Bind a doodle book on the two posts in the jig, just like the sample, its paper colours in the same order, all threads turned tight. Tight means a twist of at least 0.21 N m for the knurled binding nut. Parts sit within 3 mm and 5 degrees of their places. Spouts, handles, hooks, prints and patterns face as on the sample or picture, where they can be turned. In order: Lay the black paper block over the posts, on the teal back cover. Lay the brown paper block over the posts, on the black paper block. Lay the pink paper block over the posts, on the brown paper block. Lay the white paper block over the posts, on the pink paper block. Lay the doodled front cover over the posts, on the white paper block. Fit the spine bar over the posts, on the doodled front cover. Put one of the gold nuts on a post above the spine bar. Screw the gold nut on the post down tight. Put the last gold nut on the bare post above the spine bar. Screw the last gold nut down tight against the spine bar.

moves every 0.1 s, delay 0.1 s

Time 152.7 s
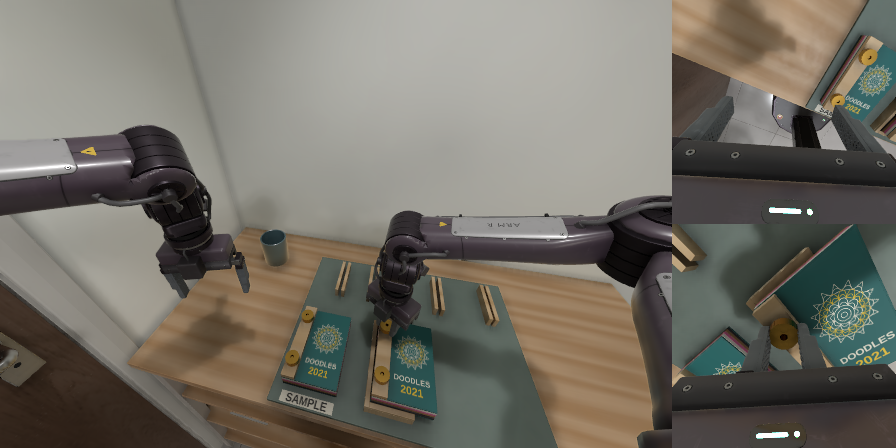C537 R530641332500600500552500414029e593545303 L438602327500600499599500512110e397516267

R501501499500554500500e498500501
R501501499500555500500e498498501
R501501499500555500500
R501500499500554500500e499501501
R501500499500554500500e498497501
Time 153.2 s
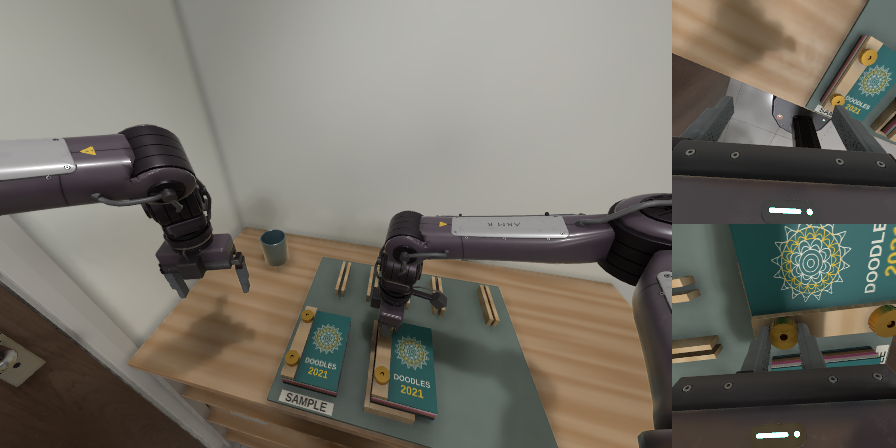C537 R530641332500600500454500411029e593545302 L438602327500600499599500512110e397515267

R501500499500554500500
R501501499500554500510e501508501
R501500498500554500509
R501500498500550500500e500507501
R501500498500531500500
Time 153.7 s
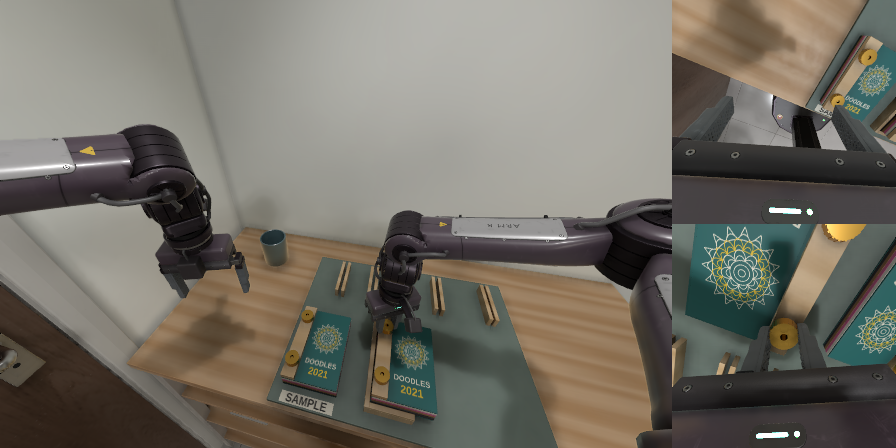C537 R530641332500600500400500492029e594548302 L438601327500600499599500512110e397515266

R501500498500511500500
R500500499
hold
hold
hold
R500499499500477500500
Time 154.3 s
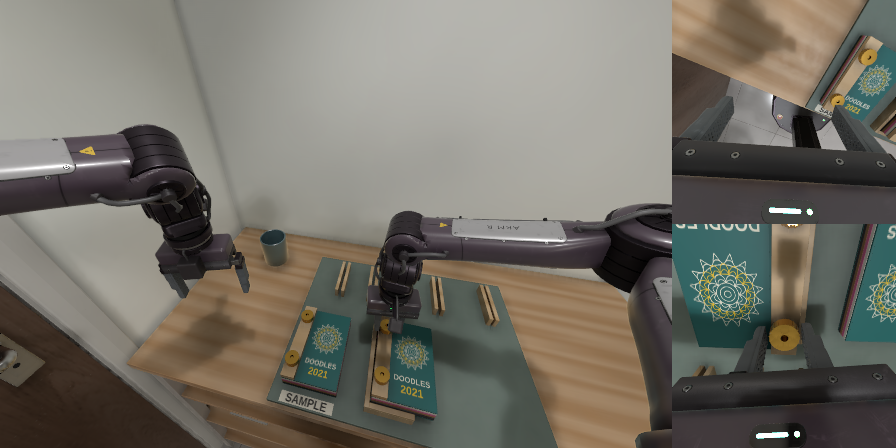C537 R531641332500600500400500510038e594548302 L438601327500600499599500512110e397515266

R500499499500454500500e497493501
R500499499500446500500
R500499499500445500500
R500499498500445500500e496490501
R500499499501445500500
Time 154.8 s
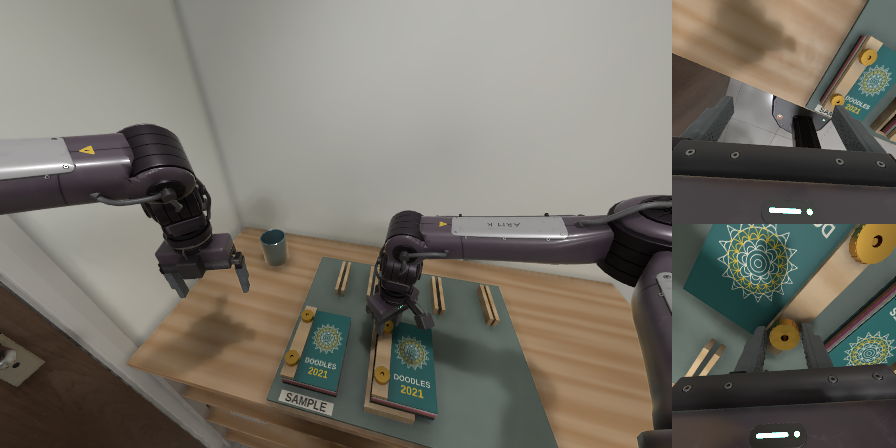C537 R531641332500600500427500431038e593544302 L438601327500600499599500512110e397515266

R500499499501445500500
R500499499500445500500e495491501
R501499498500445500500
R500499499500445500500e493489501
R500500499500445500500
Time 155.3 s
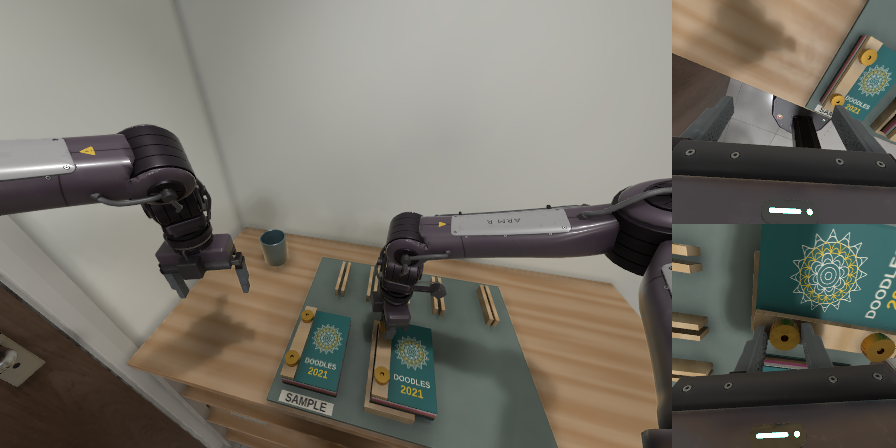C537 R531641331500600500523500403038e591539302 L438602327500600499599500512110e397515266

R500499499501445500500
R500499499501445500500e492489501
R500499498500445500500
R500499499500445500500e495499502
R500500499500445500500
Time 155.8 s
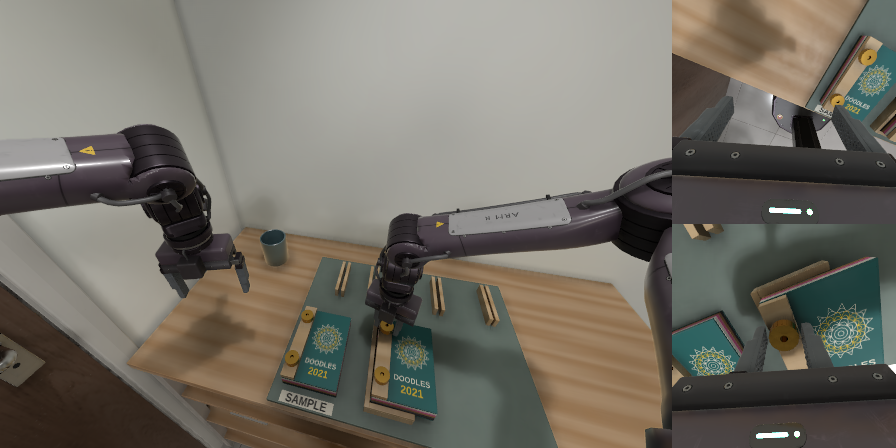C537 R530641332500600500596500471038e588534302 L438602327500600499599500512110e397515267

R501500499500446500500e500502501
R501499499501446500500
R501499498500445500500e499502501
R500499499500445500500
R500499499500445500500e497500502
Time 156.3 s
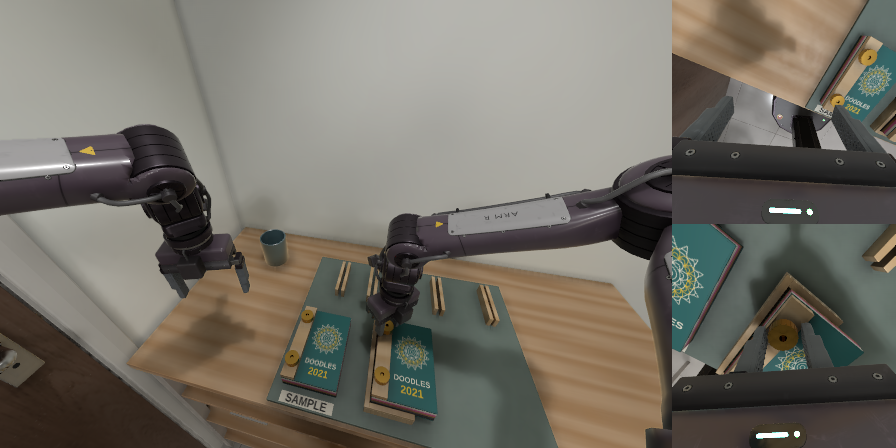C537 R531641331500600499574500567038e588534302 L438601327500600499599500512110e397515266

R500499499500445500500e499503502
R500500499500445500500
R500500499500445500500e499502501
R500499499500445500500
R501499498500445500495
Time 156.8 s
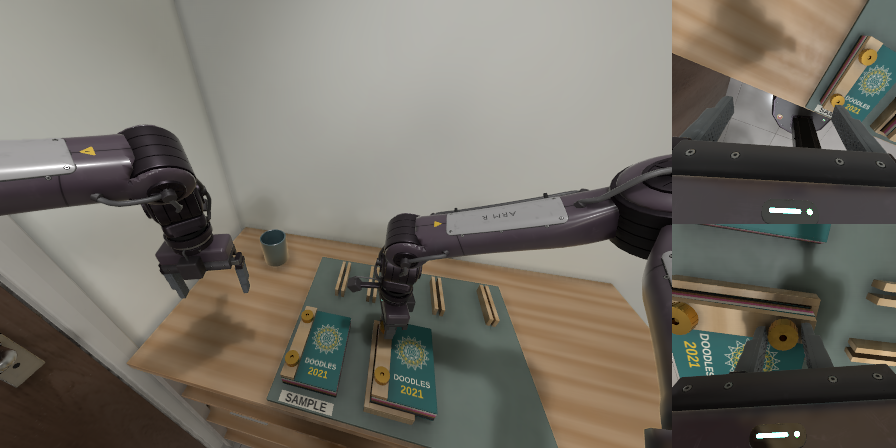C537 R531641332500600499479501598038e588534302 L438601327500600499599500512110e397515266

R500498499500445500500
R500499498500449500495
R500499499500468500500
R501500499500489500495
hold
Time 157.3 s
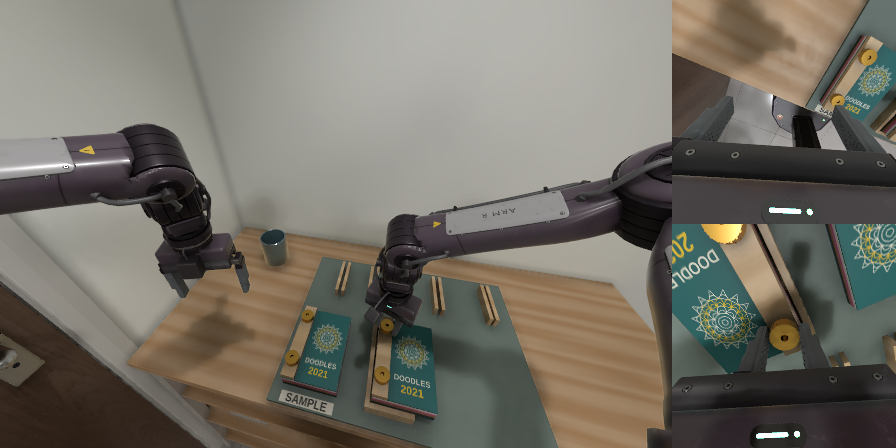C537 R531641332501600500415501553033e586530302 L438601327500600499599500512110e397515267

R500499499500500500495
R500499499
R500499499500500500495
hold
R500499499500500500495
hold
R500499499500500500504
R500499499500504500500
